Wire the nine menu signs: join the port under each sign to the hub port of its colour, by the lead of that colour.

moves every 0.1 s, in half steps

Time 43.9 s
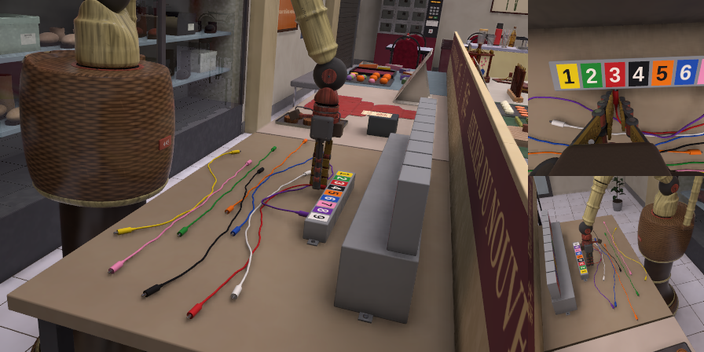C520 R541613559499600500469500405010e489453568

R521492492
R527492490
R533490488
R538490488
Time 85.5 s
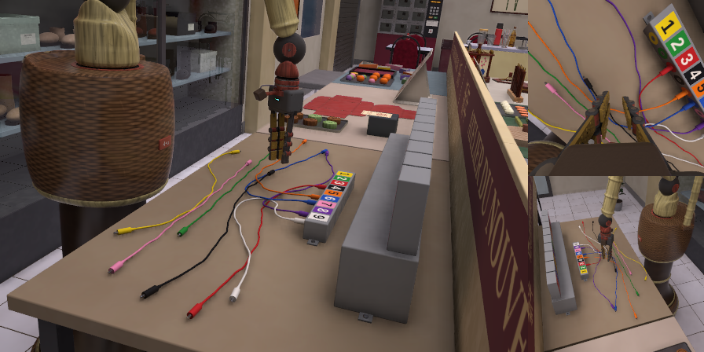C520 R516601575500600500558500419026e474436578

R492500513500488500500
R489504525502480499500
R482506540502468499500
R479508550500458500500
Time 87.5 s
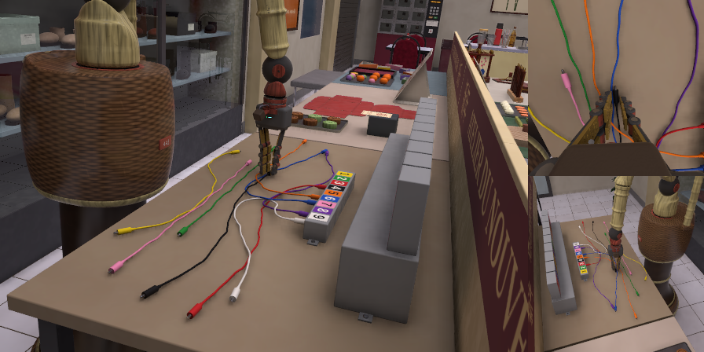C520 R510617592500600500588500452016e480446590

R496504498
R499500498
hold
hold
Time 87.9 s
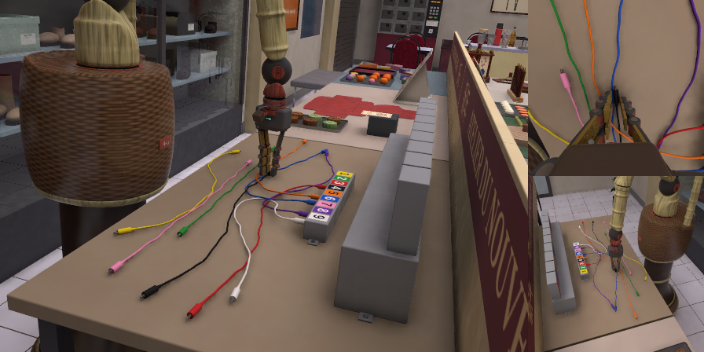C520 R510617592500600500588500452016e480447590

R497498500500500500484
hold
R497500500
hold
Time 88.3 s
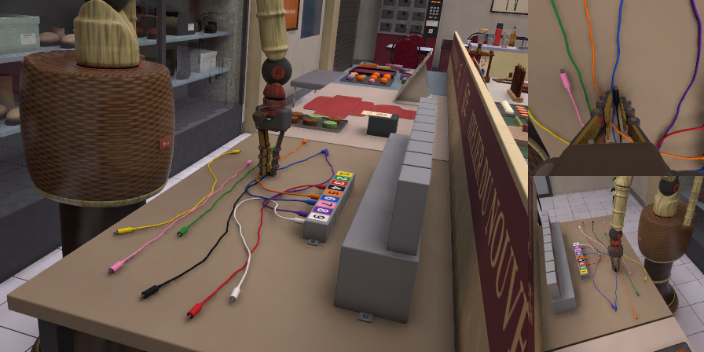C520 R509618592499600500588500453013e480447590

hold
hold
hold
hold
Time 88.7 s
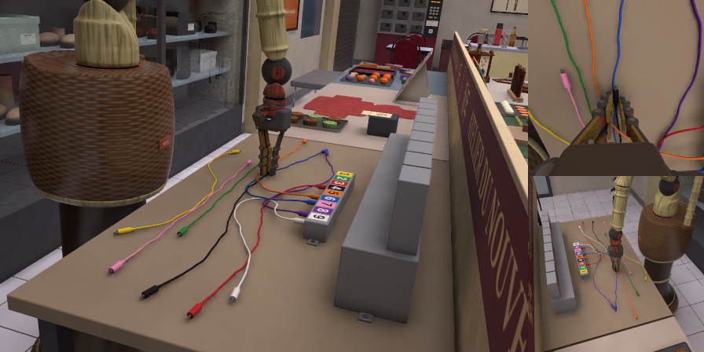C520 R509618592499600500588500452011e480448590

R499498498
hold
hold
hold
hold
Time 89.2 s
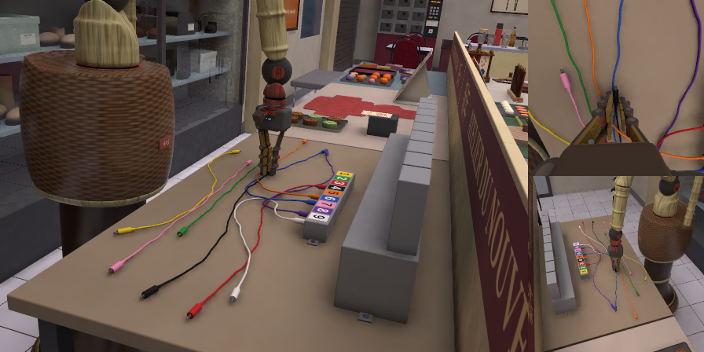C520 R510618592499600500588500452010e480447590

R499496498500502497500
R499488496500504497500
R501472492500508500500
R507450485500514500500
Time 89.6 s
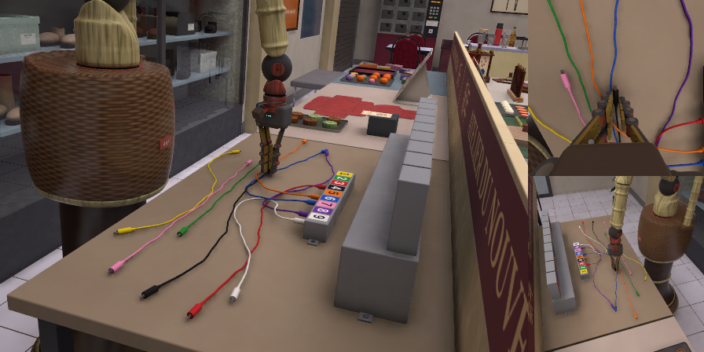C520 R510614591500600500586500449010e479445589

R513432473500526500500
R516424461500536500500
R523444449501550502500
R528472440501560502500
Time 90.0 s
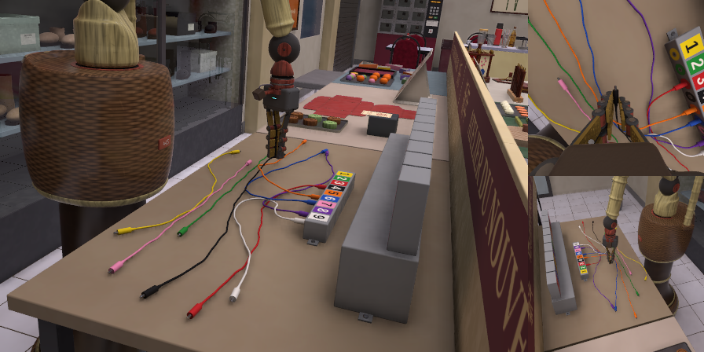C520 R515601582500600501566500425010e473435583

R532492435500564503500
R537496434498566501500
R534496434499566498500
R531496433499566498500
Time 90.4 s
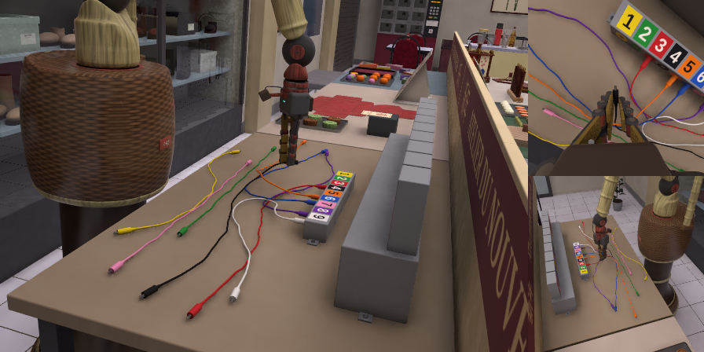C520 R522601568500600501523501403010e475437575

R532494435499564498500
R532500438500564500500
R532516442500558500500
R533532449499548498500
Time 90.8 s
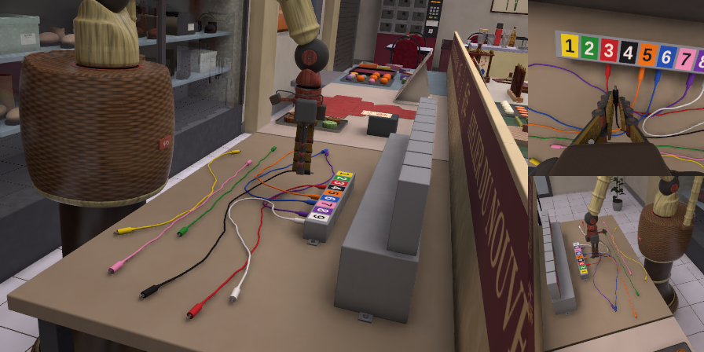C520 R530604555500600501479501402010e478441567

R527542466497530500500
R518544480499514498500
R507532493499504498500
R500514497
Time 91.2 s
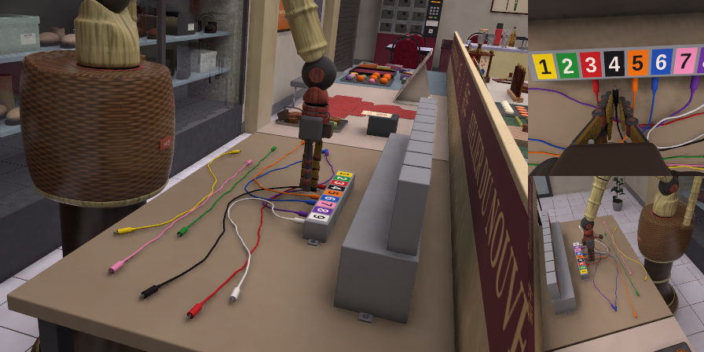C520 R534612551500600500469500405010e484450563

hold
hold
R499498498
hold
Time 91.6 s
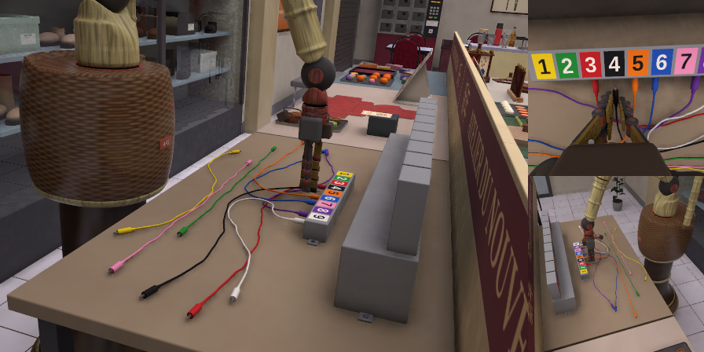C520 R534612551500600500469500405010e484450563

R506498498
R509498496
R511498495
R511498495
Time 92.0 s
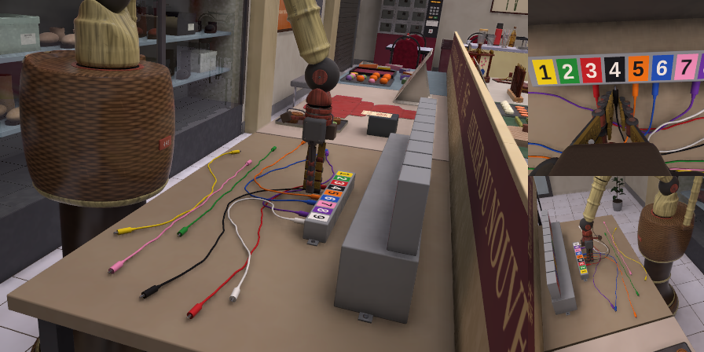C520 R536613551500600500469500405010e485452563

R511496495
R511496495
R513496493
R515494494
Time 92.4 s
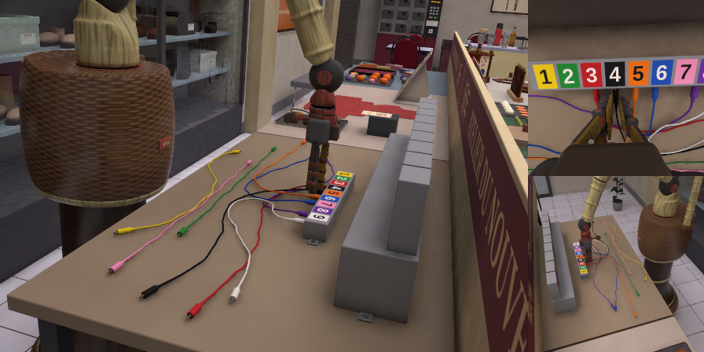C520 R538613550499600500469500405010e486453563

R523492491
R527492490
R533490488
R536488489
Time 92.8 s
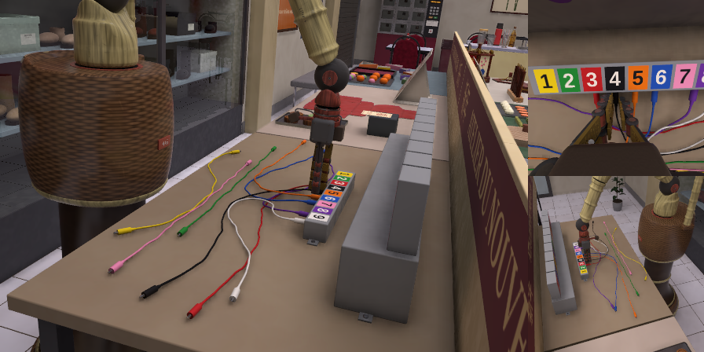C520 R539613549497600501469500405010e487454562

R532488489
R530488491499502491500
R520492493
R509494496
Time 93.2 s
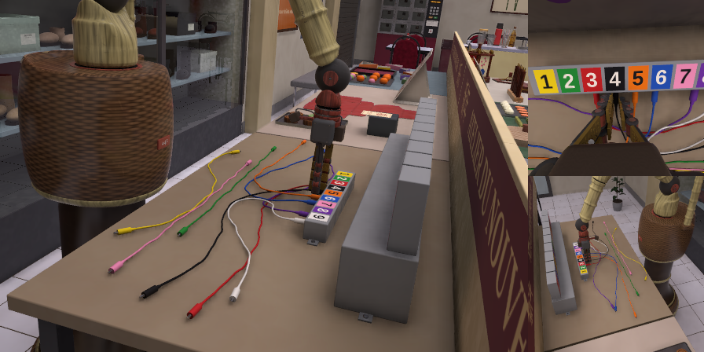C520 R539613549497600501469500405010e488455562

R500496500
R494496502
hold
hold
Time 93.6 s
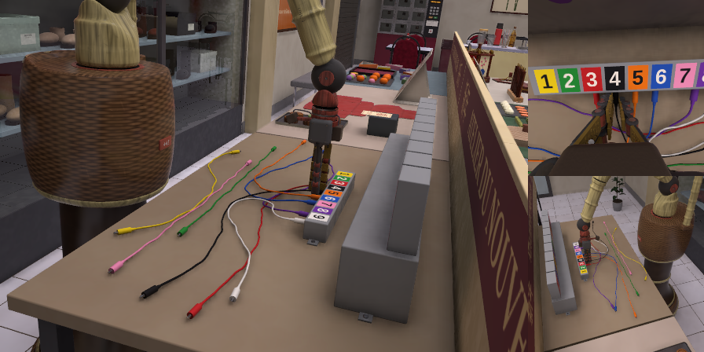C520 R539613549500600500469500405010e486453562

R496496501500500500516
hold
hold
hold
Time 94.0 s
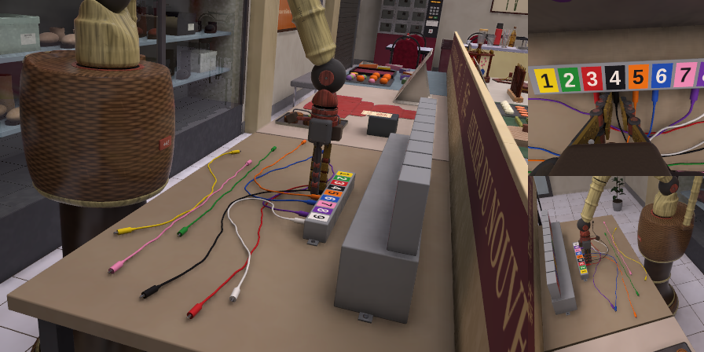C520 R539613550500600500469500405019e486453563

hold
R496496498
hold
R496492498
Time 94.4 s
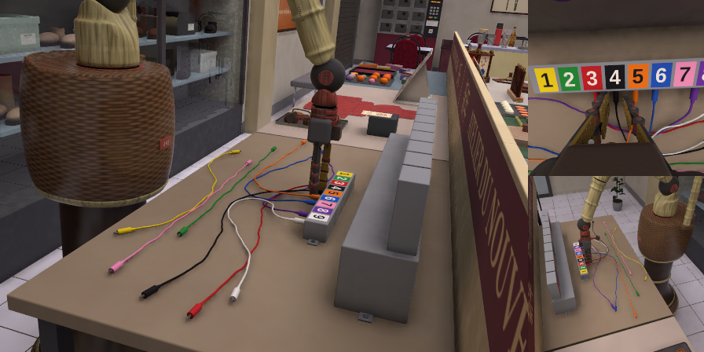C520 R539613550500600500469500405026e486453562

R496484501
R490464503
R485446506499498498500
R480440524499490498500
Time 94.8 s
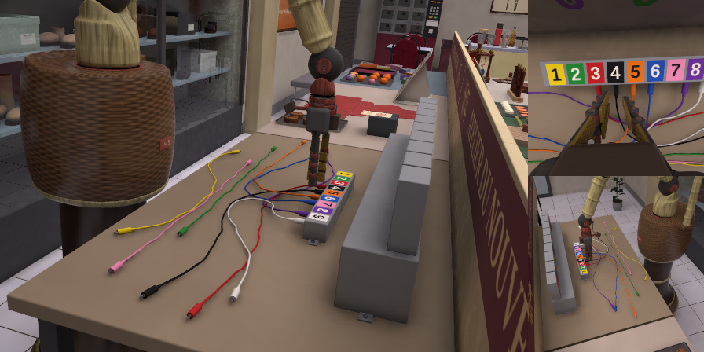C520 R537605551501600500470500405026e483447564

R475448550500478500500
R474468580501464502500
R474488605501454502500
R470498623501446502500
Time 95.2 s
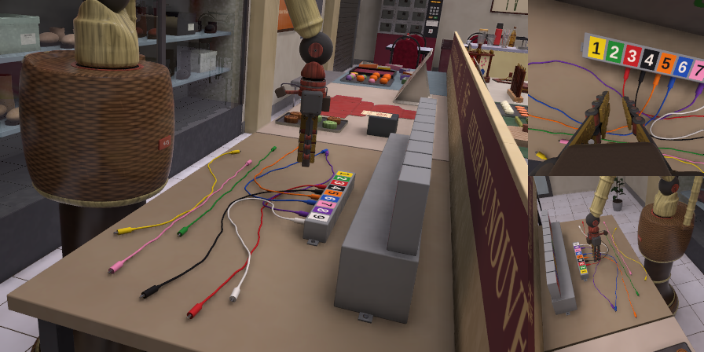C520 R532600570500600500497500400026e478440573

R467498629500442500500
R467496632502440499500
R465496633503438500500
R465496633503438500500
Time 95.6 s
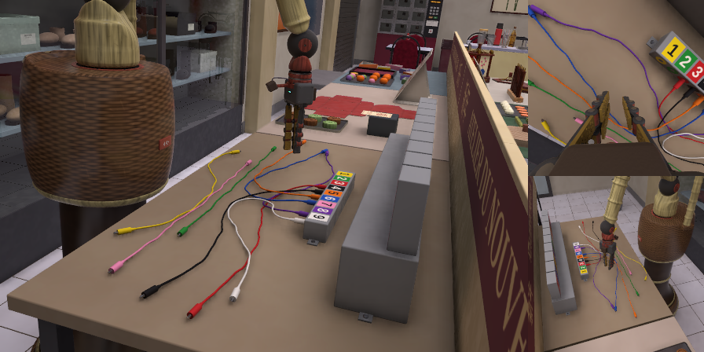C520 R525599598500600499541499409026e476437590

R467498635501438502500
R467498635501438502500
R467498635503440500500
R467496632503440500500
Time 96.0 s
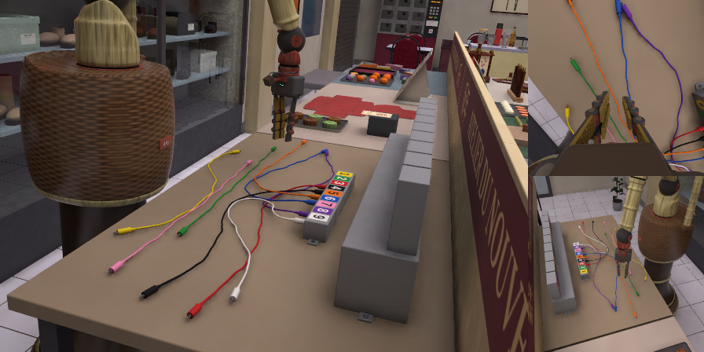C520 R519600627500600499576499435026e472437608

R469498628503442500500
R473506616503448500500
R475518595503456500500
R484534561503470500500
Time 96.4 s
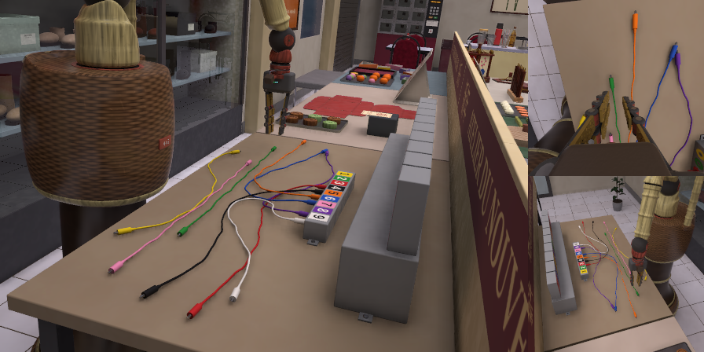C520 R513602649500600499594500466026e469440623

R492546530503484500500
R498538511
R498518501
R497502500
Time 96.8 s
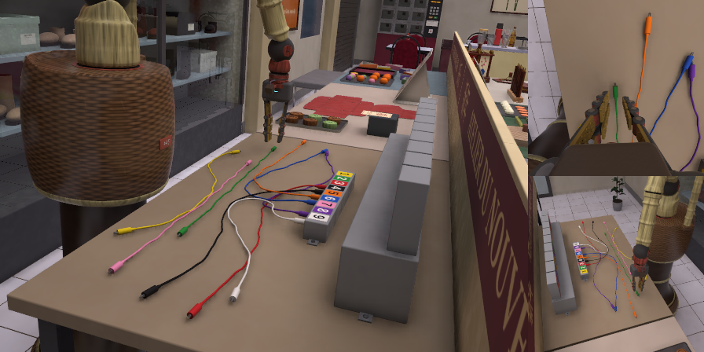C520 R513609652499600500595500470026e471446627

hold
hold
hold
hold
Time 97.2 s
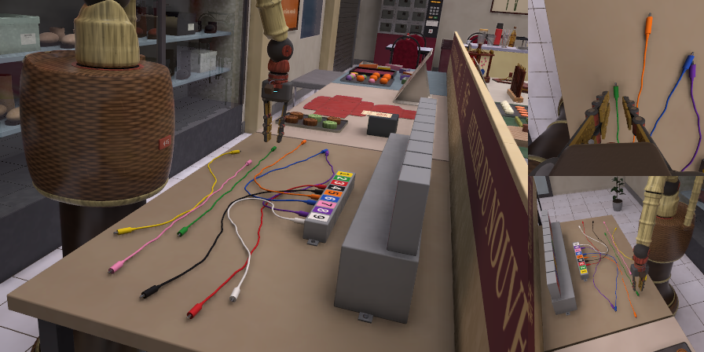C520 R513609652500600500595500470026e471446627

hold
R499504498499500498493
R497512500
R497528500
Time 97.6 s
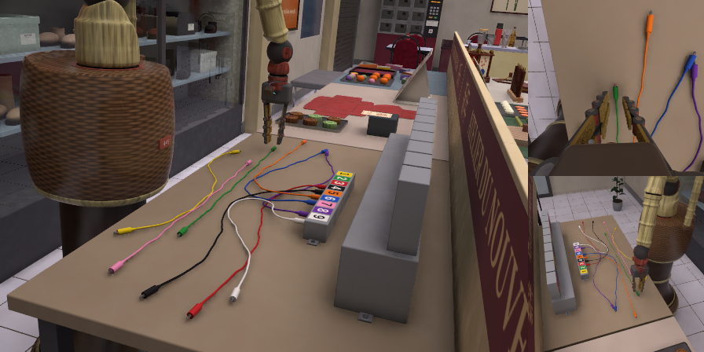C520 R513612652500600500595500470026e472448628

R498536501502498499500
R497532500
R500516500
R499504498
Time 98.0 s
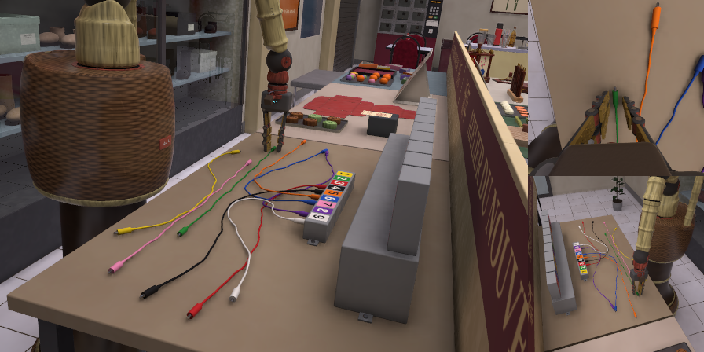C520 R513618652500600500596500471026e474453629

hold
R496498498
R497498500500500500481
R497498500
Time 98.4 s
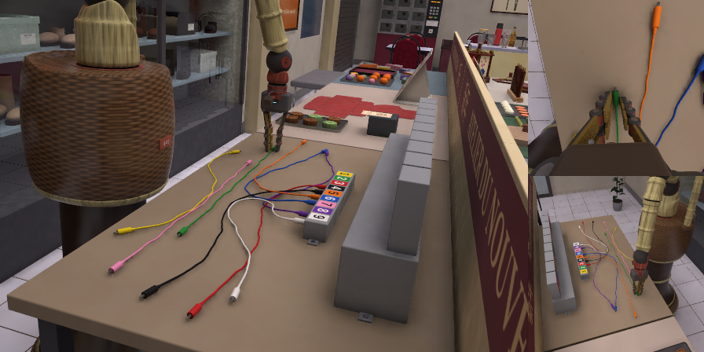C520 R513618652500600500596500471013e474453629

hold
hold
hold
hold
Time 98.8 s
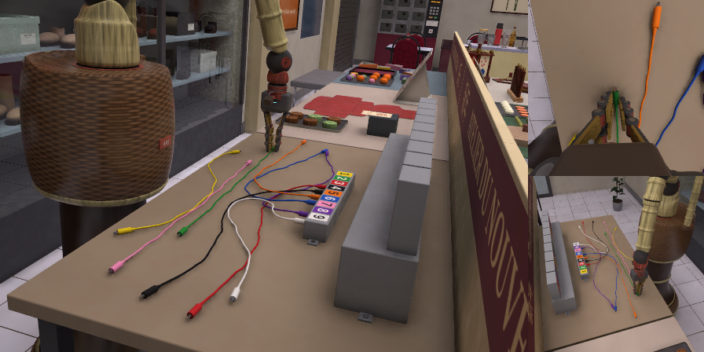C520 R513618652500600500596500471010e474453629

hold
hold
R498494497500502500500
R500488493500504500500
R503472483500508500500
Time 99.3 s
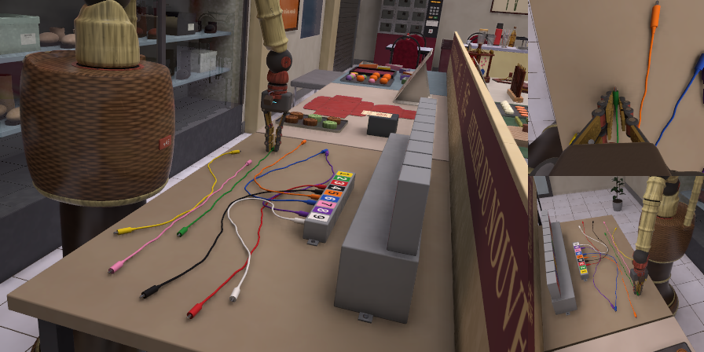C520 R513618652500600500595500470010e474453629

R506454471500514500500
R512432455500524500500
R516424437500536500500
R524442414500548500500
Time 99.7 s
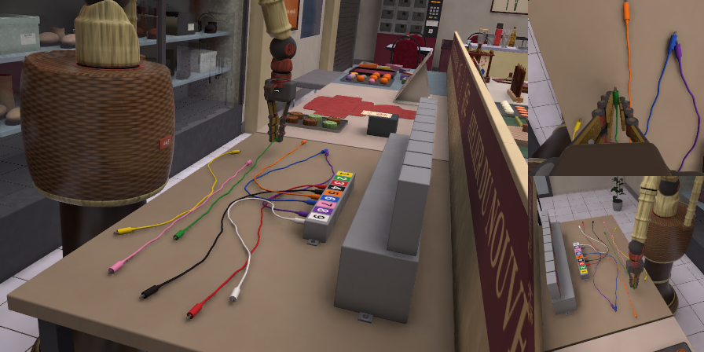C520 R516605643501600501589500454010e472443620

R528468396498558501500
R533488385498564501500
R535496381498566501500
R532498381498566501500
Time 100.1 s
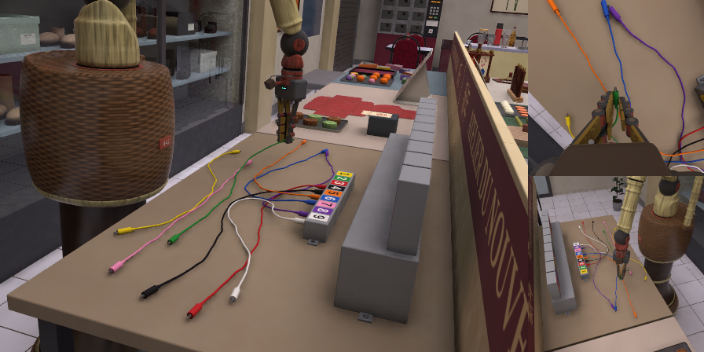C520 R523602620500600501559501420010e475439605

R532498381497566500500
R534498379499566498500
R534498379499568498500
R534498382497566500500
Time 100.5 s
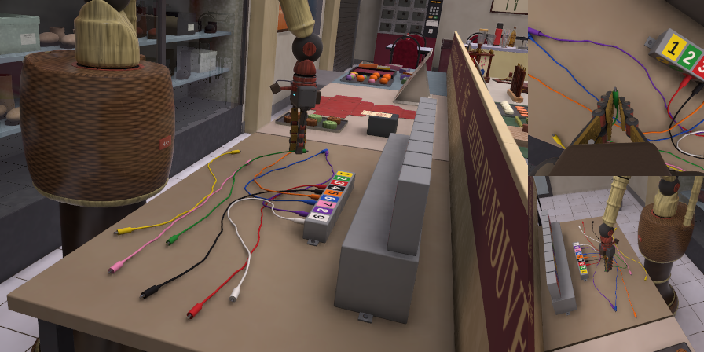C520 R530602594500600501514501401010e479440590

R531500386497562500500
R532514401497554500500
R529530420497544500500
R524544448499528498500
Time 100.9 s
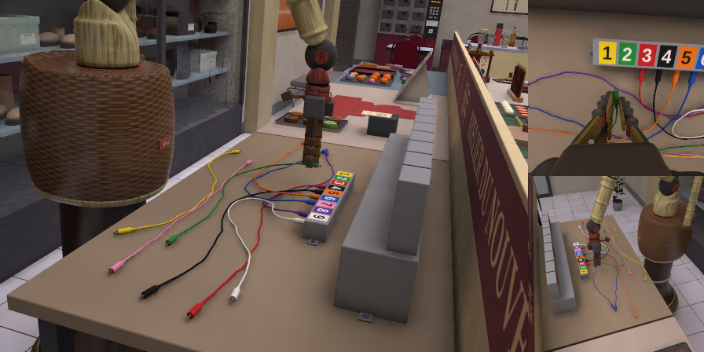C520 R537605574500600500475500403010e483445577

R519548472499514498500
R509536489
R502516496
hold
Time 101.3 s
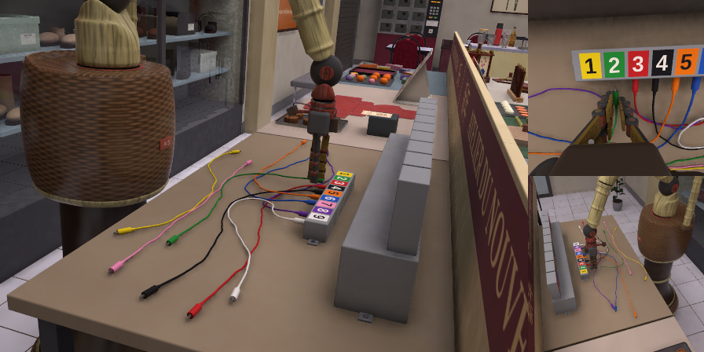C520 R540613570500600500469500405010e487452575

R497498500
hold
hold
hold
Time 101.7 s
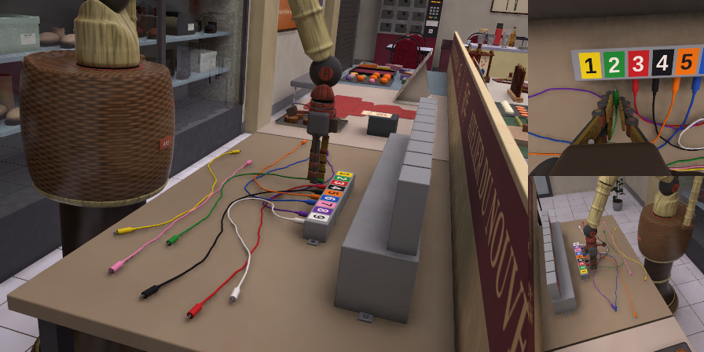C520 R540613570500600500469500405010e487452575

R503496498
R509496496
R513496493
R513498493
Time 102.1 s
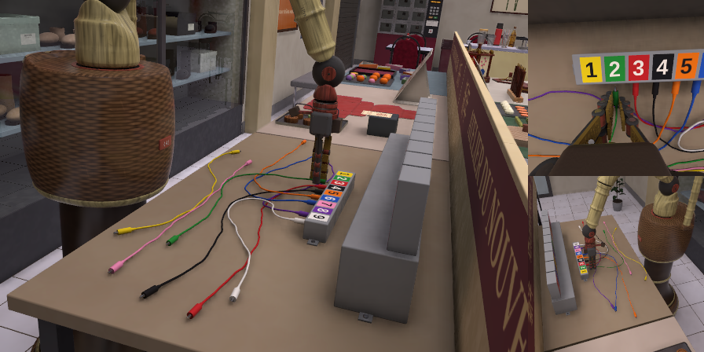C520 R542613569500600500469500405010e488453575

R511496495
R511496495
R511496495
R515494494
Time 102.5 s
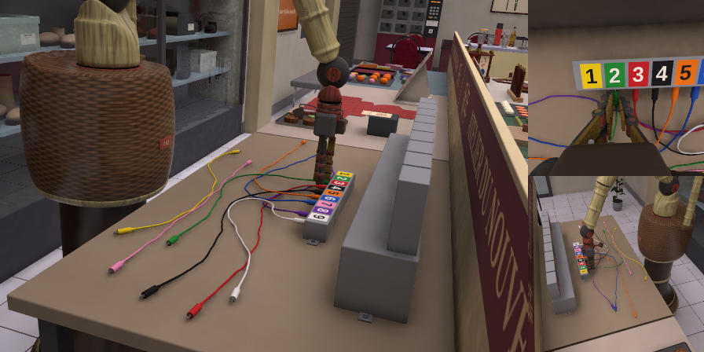C520 R544613568499600500469500405010e489454574

R521492492
R529490489
R535490490
R538488488
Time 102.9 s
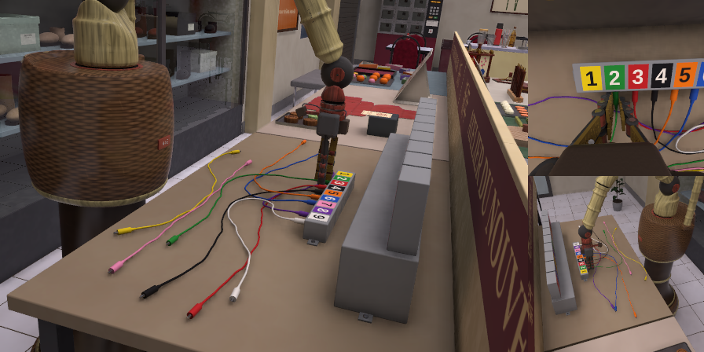C520 R545613568497600501469500405010e490456574

hold
hold
R518492494
R508494497
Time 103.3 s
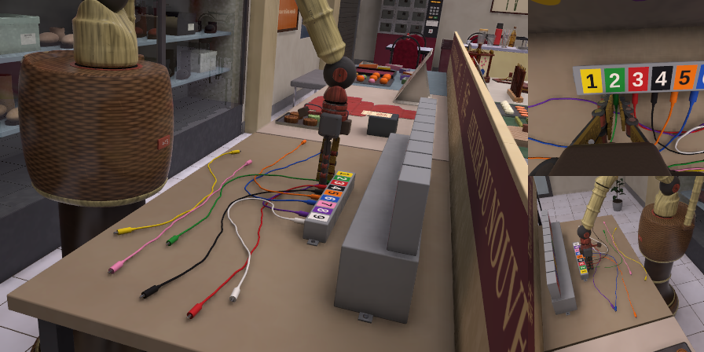C520 R546613568497600501469500405010e490457573

R498496501
R494496502
R491496501
hold
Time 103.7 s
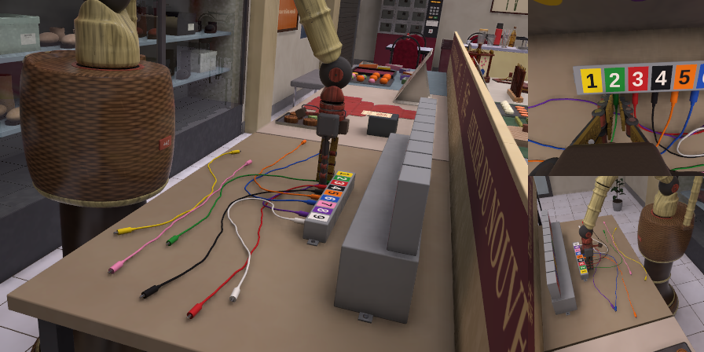C520 R546613568500600500469500405010e489455574

hold
R494496502500500500515
hold
hold
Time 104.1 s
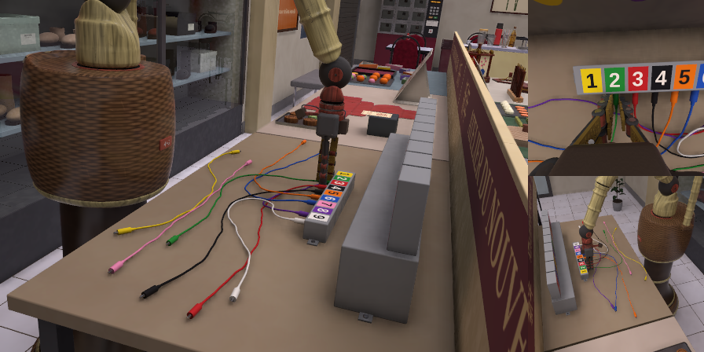C520 R546613568500600500469500405011e489454574

hold
R497494500
hold
R499494498
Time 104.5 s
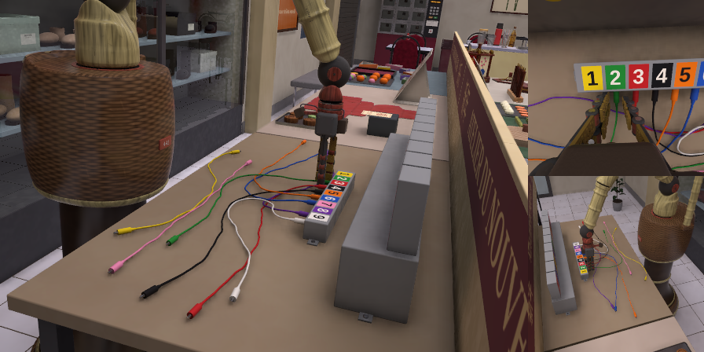C520 R545613568500600500469500405025e489454574

R497492500
R493476500
R488456501
R479442508500494500500
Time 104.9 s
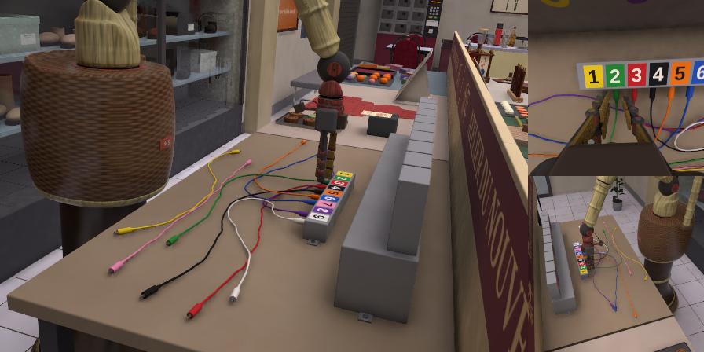C520 R544609568500600500469500405025e487450575

R464442518500484500500
R452454532501470502500
R440476543501454502500
R430494553500444500500
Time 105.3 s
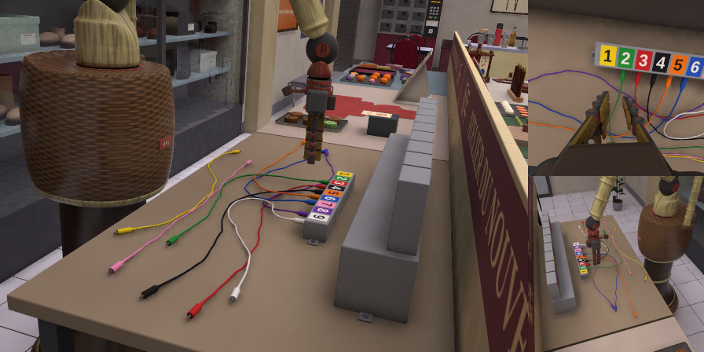C520 R535600575500600500490500401025e479441579

R423500558500438500500
R423496560500434500500
R420496560501434502500
R420496560501434502500
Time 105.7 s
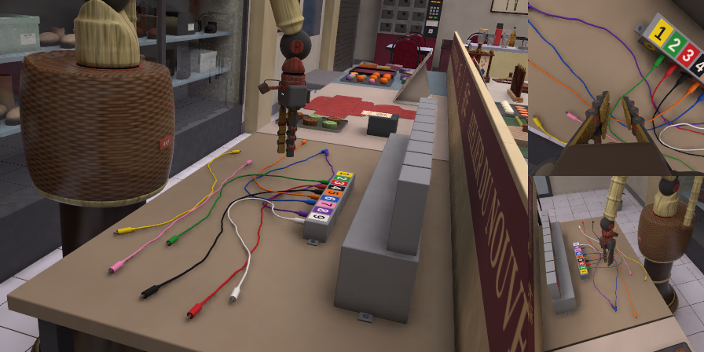C520 R519600588501600500536500407025e473435586

R421496562500434500500
R421496562500434500500
R422496559501436502500
R428504554501440502500
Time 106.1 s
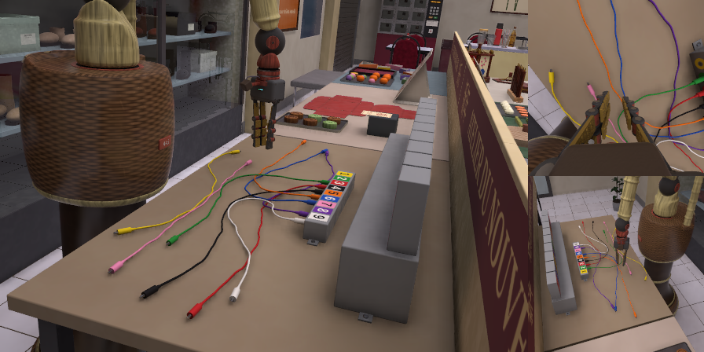C520 R503600601501600500576499435025e466432595

R438514547501448502500
R451528535501460502500
R472542520501478502500
R487540507500490500500
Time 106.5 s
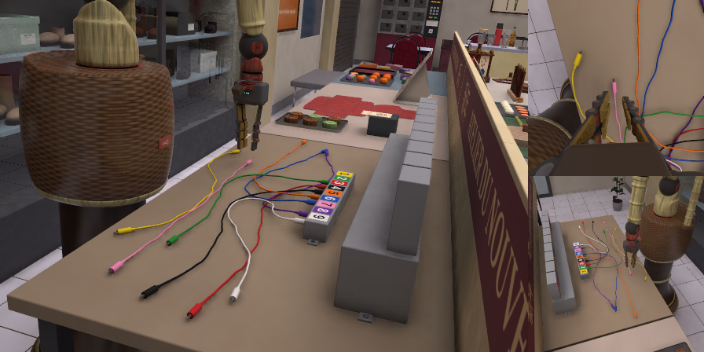C520 R493606609500600500592500460025e466435602

R496524501
R497508500502500499500
hold
hold
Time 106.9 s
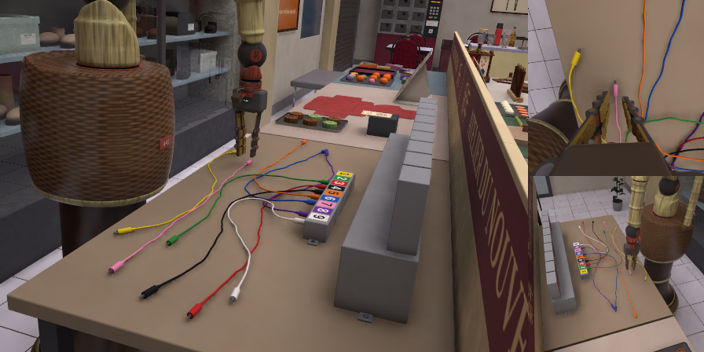C520 R492610609500600500592500461025e468438603

hold
hold
R500504503500500500493
R499512506
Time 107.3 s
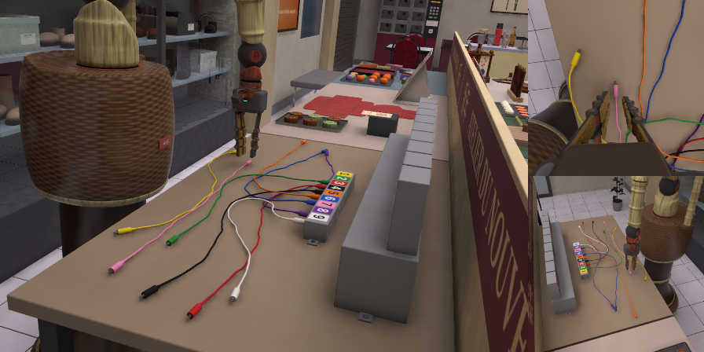C520 R493610610500600500592500461025e469439603

R497526507
R500536507
R498532504
R498518501
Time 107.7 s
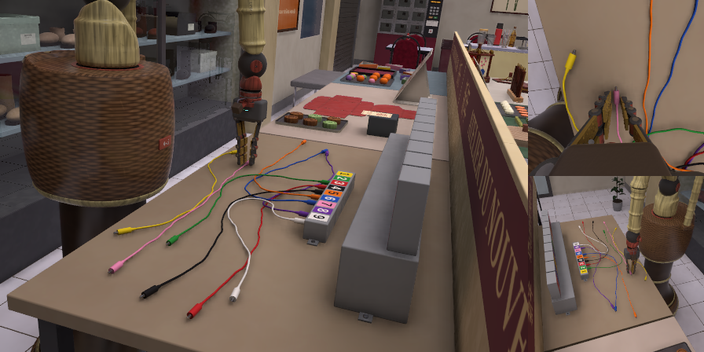C520 R493617611500600500592500461018e473445606

hold
R496498498
hold
R499498498500500500481
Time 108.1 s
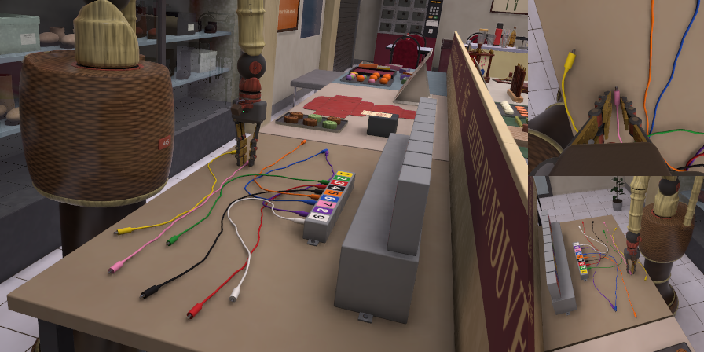C520 R493618611500600500592500461018e473446606

hold
R499500498
hold
hold
hold
